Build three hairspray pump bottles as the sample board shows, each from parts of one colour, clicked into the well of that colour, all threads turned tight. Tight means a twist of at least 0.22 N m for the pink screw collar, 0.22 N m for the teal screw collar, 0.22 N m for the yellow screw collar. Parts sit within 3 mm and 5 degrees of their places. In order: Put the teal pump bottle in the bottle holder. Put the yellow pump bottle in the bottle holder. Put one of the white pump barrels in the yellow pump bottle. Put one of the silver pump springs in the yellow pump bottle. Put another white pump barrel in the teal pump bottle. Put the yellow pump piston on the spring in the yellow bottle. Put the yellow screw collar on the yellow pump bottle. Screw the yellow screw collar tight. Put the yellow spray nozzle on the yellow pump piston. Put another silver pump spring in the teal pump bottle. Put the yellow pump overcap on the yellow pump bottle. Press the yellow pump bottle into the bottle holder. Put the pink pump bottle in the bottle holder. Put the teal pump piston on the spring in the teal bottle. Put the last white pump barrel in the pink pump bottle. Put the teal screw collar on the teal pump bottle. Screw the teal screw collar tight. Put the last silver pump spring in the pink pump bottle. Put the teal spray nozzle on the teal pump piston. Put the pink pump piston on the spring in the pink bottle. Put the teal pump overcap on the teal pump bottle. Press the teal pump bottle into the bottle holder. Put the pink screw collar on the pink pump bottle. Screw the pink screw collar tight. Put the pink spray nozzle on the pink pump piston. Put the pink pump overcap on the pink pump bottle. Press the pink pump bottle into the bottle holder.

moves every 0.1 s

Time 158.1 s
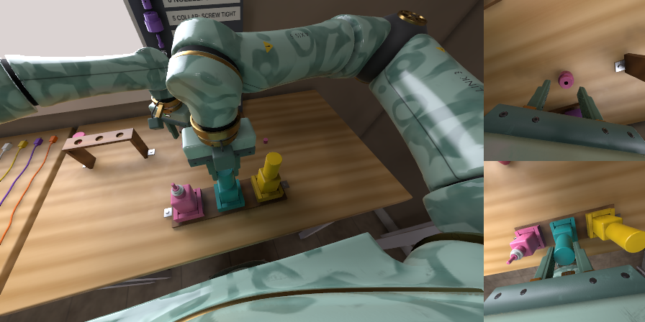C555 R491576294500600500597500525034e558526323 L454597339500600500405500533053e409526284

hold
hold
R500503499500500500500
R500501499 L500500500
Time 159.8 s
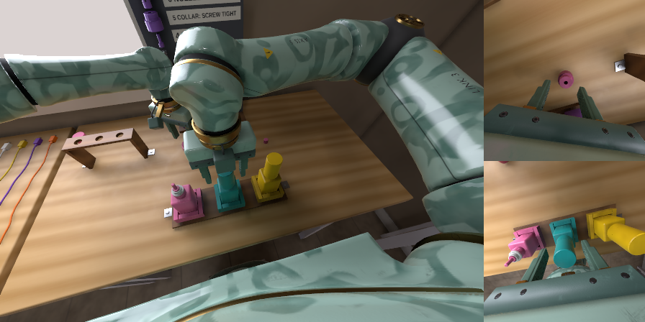C555 R491578294500600500597500525064e558527323 L454597339500600500405500533053e410525284

R500522500
R500523499e499518501
R500519499
R500513499
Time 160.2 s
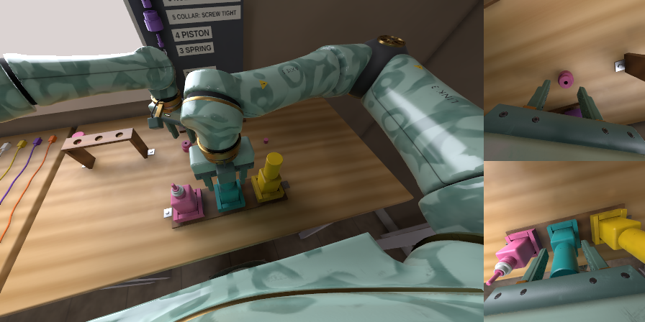C555 R491587294500600500597500525064e558533323 L454596339500600500405500533053e410525284

R501508500
R501505500
hold
hold
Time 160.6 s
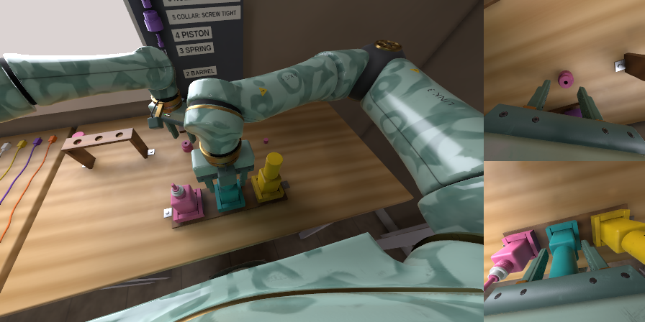C555 R491589294500600500597500525064e558535323 L454596339500600500405500533053e410525284

R500500499500500499460
R500500499500500499460
R500500500500500500460
R500499500500500500490
R500499500500500500490
R500499500500500500490
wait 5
R500498499
hold
R500497499
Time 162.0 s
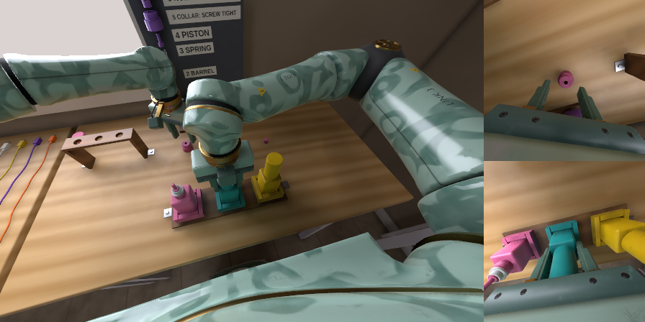C555 R491589294500600500597500525045e558535323 L454596339500600500405500533053e410525284

hold
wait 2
R500499499 L499505499
R500500499500500500517 L498512498
L498517499
